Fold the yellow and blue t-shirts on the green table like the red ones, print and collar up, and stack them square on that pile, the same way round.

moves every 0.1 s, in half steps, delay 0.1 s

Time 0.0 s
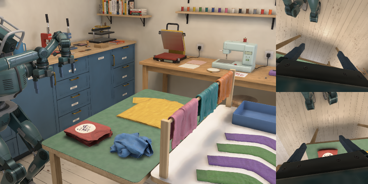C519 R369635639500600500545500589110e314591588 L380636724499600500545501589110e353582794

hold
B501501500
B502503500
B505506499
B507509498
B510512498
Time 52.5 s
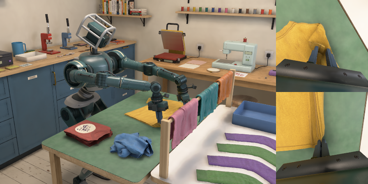C519 R535682630514599491583483447002e452618638 L582686683523597502509500400018e523629741

L500500500500500500491
L500500500500500500492
hold
L500500500500500500495
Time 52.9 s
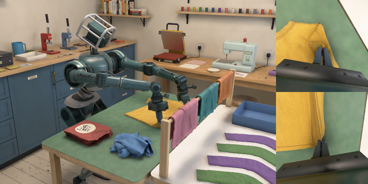C519 R535682630514599491583483447002e452618638 L582686683523597502509499400007e523629741

hold
hold
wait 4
R500496500 L500490500496496499500
R500492500500502500500 L500476500494492499500
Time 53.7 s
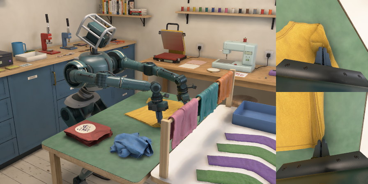C519 R535682630514599491583483447002e452618638 L582685683524597501510499401002e524628742

R498490502500504500500 L502466502492488500500
R496488501502506500500 L500460502492486500500
R496486501502506500500 L500456502490484500500
R498486502500506498500 L499454504490482500500e516472530
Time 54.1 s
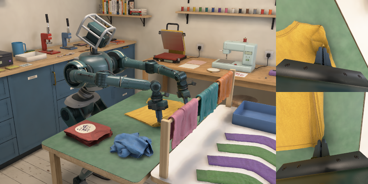C519 R535680630514599491581483444002e452616637 L582678683524597498518493402002e528624748

R496486501500506498500 L499452504487480501500e514466528
R494486501502508500500 L500452502485478501500e513470523
R493488505502508500500 L500456502485476501500e511480525
R495484505500508498500 L500452502485474503500e509484523
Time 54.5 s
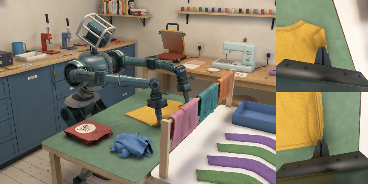C519 R534677630514599491578483440002e451614636 L582668684525597493533484407002e530618753

R493486505500506500500 L497456503485474503500e509484523
R493488503502506500500 L497462503485476503500
R493492505502508500500 L499468504487478503500
R493490503502508498500 L500468502487480503500
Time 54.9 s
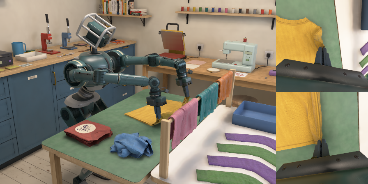C519 R532675631514599491575483436002e449612635 L582659685525596487549476417002e532615758

R495492503 L498474502489482502500
R495494503500504500500 L498480502492486500500
L498488500496492501500
L500496500
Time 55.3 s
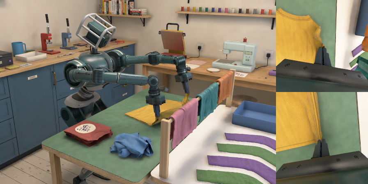C519 R531673632514598490572483433002e448611635 L582654685526595483559471425002e533614760

hold
R500500500
hold
hold
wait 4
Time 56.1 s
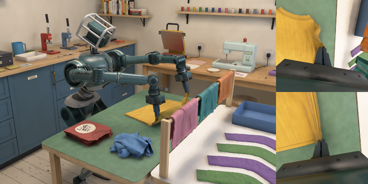C519 R531673632514599490572483433002e448611635 L582654685526595483559471425002e533614760

R498500502498500498500 L495500505498496500500
R495500505497500497500 L487502511497492497500
R492500506495502495500 L482504516493490496500
R492502508495502495500 L479508520492488498500
